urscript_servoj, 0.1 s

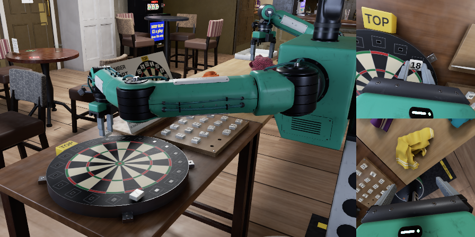R joints 104 91 -78 121 -76 112 -118, 394 -481 259, -1 0 -100, -48 -88 0, 110. L joints 86 37 -90 72 87 -87 36, 727 274 57, -1 0 -100, 1 -100 0, 33. Torso joints 576. Base. Camera -64 1085 545, 47 -80 -37, -86 -52 2
servoj([1.8162, 1.5844, -1.3535, 2.1138, -1.3247, 1.9575, -2.0642]) # right
rq_move(0) # right
servoj([1.4977, 0.6411, -1.5625, 1.2616, 1.5183, -1.5146, 0.6312]) # left
rq_move(178) # left
set_torso([0.576])
set_base([0.000, 0.000, 0.0000])

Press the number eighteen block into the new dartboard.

servoj([1.4944, 0.6404, -1.5627, 1.2618, 1.5151, -1.5102, 0.6323]) # left
rq_move(255) # left
set_base([0.000, 0.000, -0.0002])
